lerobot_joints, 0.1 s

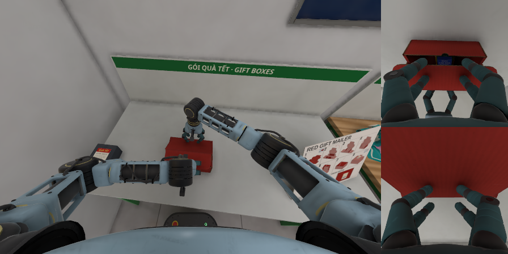R joints 56 8 -68 69 53 -91 -30, 505 -15 130, -1 0 -100, 11 99 0, 40, tips 19 -28 131, 19 28 131, -19 28 131, -19 -28 131. L joints 42 26 -84 127 20 -100 -6, 340 16 159, 42 -5 -91, 10 99 -1, 60, tips 18 38 131, 19 -38 131, -19 -38 131, -19 38 131. Torso joints 818. Base. Head 0 52. Camera 129 1 711, 61 0 -79, 0 -100 0
{"right_j1.pos": 55.9, "right_j2.pos": 7.7, "right_j3.pos": -67.6, "right_j4.pos": 68.5, "right_j5.pos": 52.9, "right_j6.pos": -91.4, "right_j7.pos": -30.2, "right_grip.pos": 36, "right_thumb_x.pos": 18.6, "right_thumb_y.pos": -27.9, "right_thumb_z.pos": 131.0, "right_index_x.pos": 18.6, "right_index_y.pos": 28.5, "right_index_z.pos": 131.0, "right_middle_x.pos": -18.6, "right_middle_y.pos": 28.1, "right_middle_z.pos": 131.0, "right_ring_x.pos": -18.6, "right_ring_y.pos": -27.8, "right_ring_z.pos": 131.1, "left_j1.pos": 42.4, "left_j2.pos": 25.7, "left_j3.pos": -84.1, "left_j4.pos": 127.2, "left_j5.pos": 20.4, "left_j6.pos": -99.7, "left_j7.pos": -6.1, "left_grip.pos": 53, "left_thumb_x.pos": 18.5, "left_thumb_y.pos": 37.9, "left_thumb_z.pos": 130.8, "left_index_x.pos": 18.6, "left_index_y.pos": -37.9, "left_index_z.pos": 130.7, "left_middle_x.pos": -18.6, "left_middle_y.pos": -38.0, "left_middle_z.pos": 131.2, "left_ring_x.pos": -18.6, "left_ring_y.pos": 37.6, "left_ring_z.pos": 130.9, "t1.pos": 817.7, "forward.pos": 0.0, "left.pos": 0.0, "turn_left.pos": 0.0, "pan.pos": 0.0, "tilt.pos": 52.0}

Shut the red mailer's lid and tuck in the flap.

{"right_j1.pos": 55.7, "right_j2.pos": 7.9, "right_j3.pos": -67.7, "right_j4.pos": 69.0, "right_j5.pos": 52.8, "right_j6.pos": -91.5, "right_j7.pos": -29.9, "right_grip.pos": 35, "right_thumb_x.pos": 18.6, "right_thumb_y.pos": -27.7, "right_thumb_z.pos": 130.9, "right_index_x.pos": 18.6, "right_index_y.pos": 26.5, "right_index_z.pos": 131.0, "right_middle_x.pos": -18.6, "right_middle_y.pos": 28.6, "right_middle_z.pos": 130.9, "right_ring_x.pos": -18.6, "right_ring_y.pos": -27.9, "right_ring_z.pos": 131.1, "left_j1.pos": 41.5, "left_j2.pos": 26.3, "left_j3.pos": -85.4, "left_j4.pos": 124.7, "left_j5.pos": 19.0, "left_j6.pos": -96.1, "left_j7.pos": -6.7, "left_grip.pos": 53, "left_thumb_x.pos": 18.5, "left_thumb_y.pos": 37.3, "left_thumb_z.pos": 130.7, "left_index_x.pos": 18.6, "left_index_y.pos": -37.4, "left_index_z.pos": 130.7, "left_middle_x.pos": -18.6, "left_middle_y.pos": -37.6, "left_middle_z.pos": 130.8, "left_ring_x.pos": -18.6, "left_ring_y.pos": 37.5, "left_ring_z.pos": 130.9, "t1.pos": 817.7, "forward.pos": 0.0, "left.pos": 0.1, "turn_left.pos": 0.0, "pan.pos": -0.1, "tilt.pos": 51.9}
